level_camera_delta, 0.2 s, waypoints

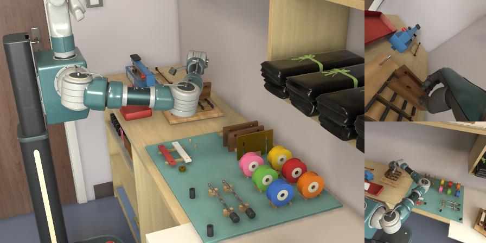R 26 708 1872, 18 94 30, -26 -25 93, 7, tips 15 36 125, 24 58 125, 7 59 126, -10 42 56, -22 41 51. Base. Camera 833, -2 43 90, 100 4 0

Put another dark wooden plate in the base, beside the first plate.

R491505519502500500493t502512496i499493498m500495498r500500501l500500500 B500500500
